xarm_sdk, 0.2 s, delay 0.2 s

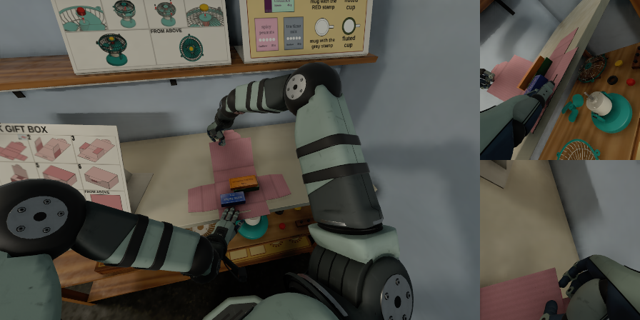R 623 -276 875, -12 -4 -99, 97 22 -13, 13, tips 15 20 91, 15 55 90, 5 36 62, -9 34 55. L 323 -140 756, 11 -11 -99, -66 73 -16, 25, tips 47 -87 62, 22 -120 82, 3 -129 85, -15 -121 83. Base. Head -34 46. Camera 118 -45 1345, 58 -39 -72, -56 -83 0
right.set_servo_cartesian([622.7, -276.4, 875.4, -172.5, 0.6, 102.7])
right.set_gripper_position(135)
right.move_thumb(14.5, 20.2, 90.6)
right.move_index(14.8, 54.9, 89.7)
right.move_middle(5.4, 36.5, 62.5)
right.move_ring(-8.8, 33.8, 55.3)
left.set_servo_cartesian([323.3, -140.4, 756.1, -171.1, 0.1, -137.8])
left.set_gripper_position(260)
left.move_thumb(46.9, -87.3, 62.5)
left.move_index(22.3, -119.5, 82.5)
left.move_middle(3.5, -129.4, 85.0)
left.move_ring(-14.5, -120.7, 83.0)
base.move(0.0, 0.0, 0.0)
head.move(-33.9, 45.8)

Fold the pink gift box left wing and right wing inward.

right.set_servo_cartesian([648.4, -303.0, 874.3, -168.1, 12.4, 112.4])
right.set_gripper_position(151)
right.move_thumb(14.5, 20.1, 90.6)
right.move_index(13.9, 58.3, 91.6)
right.move_middle(5.5, 36.4, 62.8)
right.move_ring(-8.8, 33.8, 55.4)
left.set_servo_cartesian([316.8, -134.8, 741.2, -176.4, -0.3, -138.3])
left.set_gripper_position(103)
left.move_thumb(47.1, -86.9, 63.3)
left.move_index(18.3, -116.1, 86.0)
left.move_middle(8.3, -103.1, 104.8)
left.move_ring(-11.5, -114.7, 89.0)
base.move(0.0, -0.3, 0.0)
